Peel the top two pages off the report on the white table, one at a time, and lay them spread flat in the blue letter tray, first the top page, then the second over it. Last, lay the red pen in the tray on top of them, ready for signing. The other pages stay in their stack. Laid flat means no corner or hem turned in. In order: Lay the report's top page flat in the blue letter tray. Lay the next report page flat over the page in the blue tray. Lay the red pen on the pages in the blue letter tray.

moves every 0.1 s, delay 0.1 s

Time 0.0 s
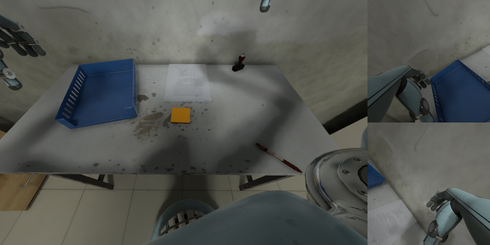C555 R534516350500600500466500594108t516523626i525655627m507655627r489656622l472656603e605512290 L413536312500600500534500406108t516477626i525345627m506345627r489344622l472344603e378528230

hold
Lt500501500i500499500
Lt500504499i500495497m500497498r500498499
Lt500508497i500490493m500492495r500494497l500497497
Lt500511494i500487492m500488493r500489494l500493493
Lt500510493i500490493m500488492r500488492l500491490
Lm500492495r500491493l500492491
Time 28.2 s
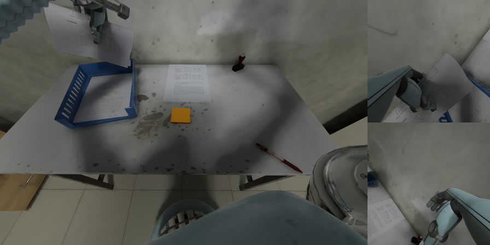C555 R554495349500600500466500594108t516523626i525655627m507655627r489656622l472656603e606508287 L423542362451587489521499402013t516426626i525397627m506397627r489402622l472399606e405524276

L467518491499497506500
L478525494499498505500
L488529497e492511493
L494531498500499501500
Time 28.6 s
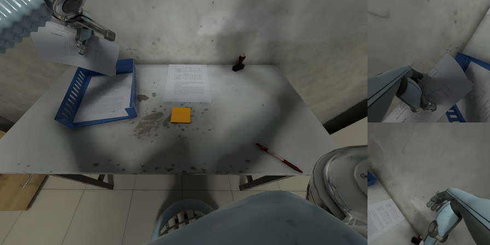C555 R554495349500600500466500594108t516523626i525655627m507655627r489656622l472656603e606508287 L412552359446583487523500403013t516426626i525397627m506397627r489402622l472399606e399529271

L497531499
L500525500
L501518500
L501509499
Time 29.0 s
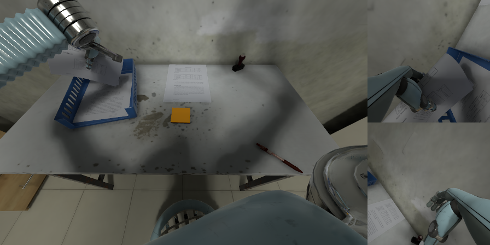C555 R554495349500600500466500594108t516523626i525655627m507655627r489656622l472656603e606508287 L411563359446583486524500403013t516426626i525397627m506397627r489402622l472399606e398535270

hold
hold
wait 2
L499499500
hold
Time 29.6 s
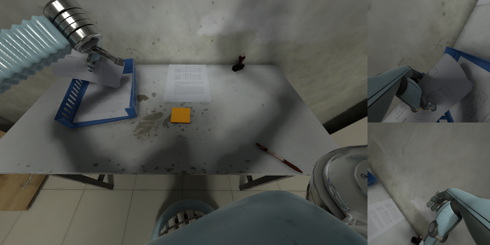C555 R554495349500600500466500594108t516523626i525655627m507655627r489656622l472656603e606508287 L411564359446583486524500403013t516426626i525397627m506397627r489402622l472399606e398535270

L500499499
L500499499
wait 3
L500501500t500502501i500498501m500498501r500497500l500498500
Lt499510503i500489501m500489501r500487501l500487502
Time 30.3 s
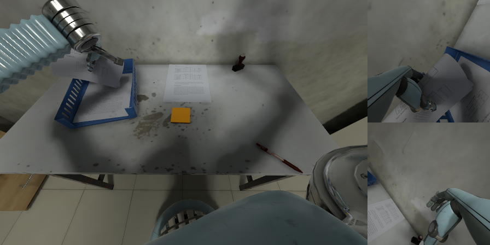C555 R554495349500600500466500594108t516523626i525655627m507655627r489656622l472656603e606508287 L411563358446583486524500403013t516427626i525397627m506397627r489402622l472399606e398535270

L500502499t500515503i500479501m500480501r500475501l499477501
L500502499t500515501i500479500m500481500l499476499
L500502500m500487499r500486500l501484498
L500501500t500505499m500494499r500492499l501492498
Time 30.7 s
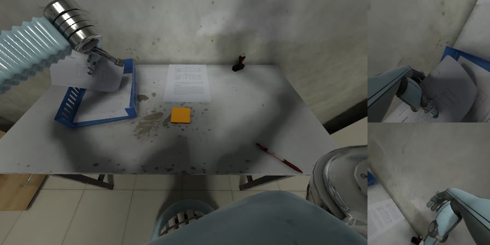C555 R554495349500600500466500594108t516523626i525655627m507655627r489656622l472656603e606508287 L411564358446583486524500403049t516442629i525376628m506377628r489378624l471375607e398536270

Lt500505498r500495499
L500498499t500504498
L500497499t500505499i500501500m500501500r500502499l500503500
L500496500t501500500i500503500m500503500r500507500l500507500
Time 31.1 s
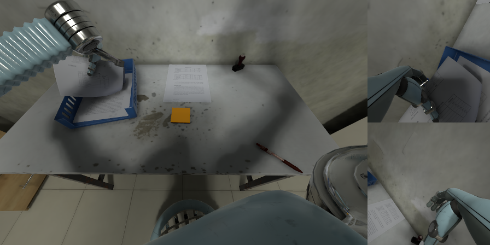C555 R554495349500600500466500594108t516523626i525655627m507655627r489656622l472656603e606508287 L411564358446583486524500403059t516449628i525373628m506373627r488372623l472370606e398536269

L500497500
Lt500498500
Lr500503500l500502500
Lm500501500l500502500
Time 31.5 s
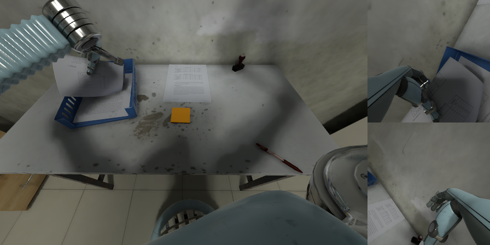C555 R554495349500600500466500594108t516523626i525655627m507655627r489656622l472656603e606508287 L411563359446583486524500403056t516448628i525376628m506376627r489379623l472376606e398535270

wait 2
Li500501500r500501500l500501500
Lt500497500i500503500m500501500
Lt500494500i500505499m500503499
Lt500492500i500506499m500504499
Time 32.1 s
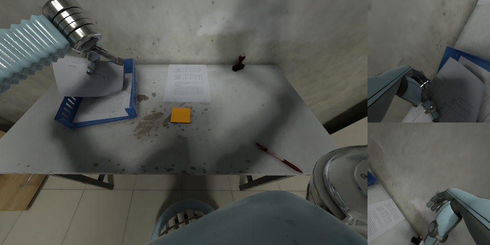C555 R554495349500600500466500594108t516523626i525655627m507655627r489656622l472656603e606508287 L411563359446583486524500403053t516447628i525378628m506377627r489381623l472379606e398535270

Lt500492500i500506500m500504500r500502500l500502500
Lt500493500i500505500m500505500r500504500l500504500
Lt500494499i500505500m500505500r500505500l500505500
L500499499t500495499i500504500m500505500r500505500l500505500
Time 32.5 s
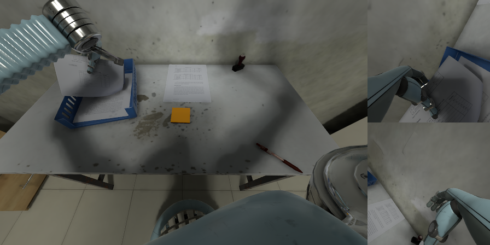C555 R554495349500600500466500594108t516523626i525655627m507655627r489656622l472656603e606508287 L411563359446583486524500403038t516438628i525385627m506382627r489384623l472382606e398535270

L500498499t500492499i500508500m500508500r500509500l500509500
L500494500501500498500t500495499i500506500r500509500l500508500
L501491500501500496500m500505500r500507500l500507500
L500489500502500493500i500502500m500503500r500505500l500505500
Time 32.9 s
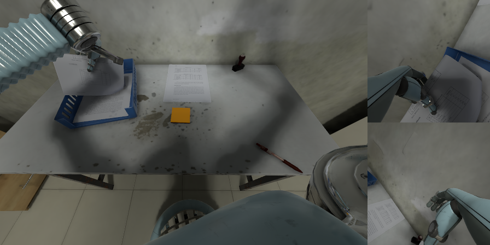C555 R554495349500600500466500594108t516523626i525655627m507655627r489656622l472656603e606508287 L411562359447584487524500403023t516431627i525392627m506391627r489394623l472391606e397535269

L499488500503500490500
L497491500503500487500m500502500
L495495500503500485500r500502500l500502500
L493500499503500485500t500500501i500505500m500505500r500506500l500506500e489502486
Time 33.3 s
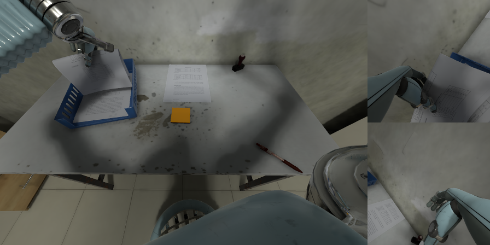C555 R554495349500600500466500594108t516523626i525655627m507655627r489656622l472656603e606508287 L411558359462592491524500403019t516429627i525394627m506393627r489397623l472395606e395535266

L492504499504500486500t500498499
L493507498503500489500t500497499
L495509498502500492500i500501500
L497508499502500495500
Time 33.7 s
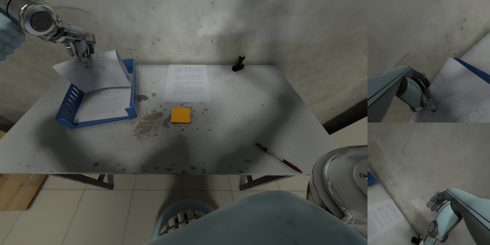C555 R554495349500600500466500594108t516523626i525655627m507655627r489656622l472656603e606508287 L409561359480598495524500403013t516427626i525398627m506398627r489403623l472401606e391537261

L498506499m500501500
L499503500500500499500t500499500i500501500r500501500
hold
Lt500499500l500501500
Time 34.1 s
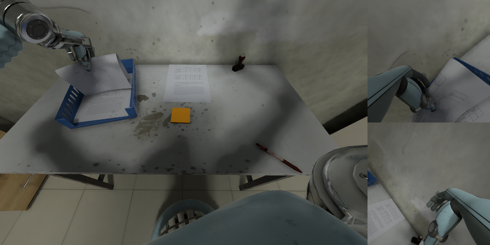C555 R554495349500600500466500594108t516523626i525655627m507655627r489656622l472656603e606508287 L409563359484599496524500403012t516427626i525399627m506399627r489404623l472401606e390539260

Lt500499500m500501500
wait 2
Lr500501500
hold
L501499499500500501500t500501501i500499501m500498501r500498500l500498501
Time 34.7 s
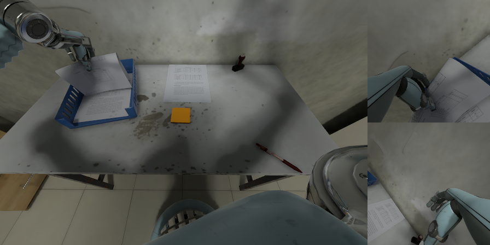C555 R554496349500600500466500594108t516523626i525655627m507655627r489656622l472656603e606508287 L409563359484599496524500403010t517426626i525399627m506400627r489405623l472401606e390539260

L501497499499500504500t500505502i500492501m501491501r500489501l500489502
L502496499499500505500t500511502i500484500m500485501r500480500l500484502
L502496499499500504500t500510500i500483499m500486500r500484500l499480499
Lt500508499i500489499m500489499r500488499l501487499
